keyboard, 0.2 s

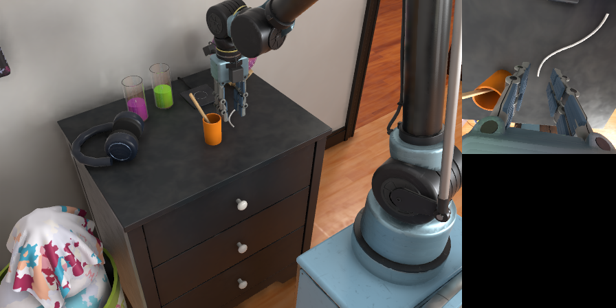R -16 684 989, 0 100 0, 90 0 44, 38. Camera 740, -1 65 76, 100 2 0

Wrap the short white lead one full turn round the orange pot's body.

> f4 s2 x10
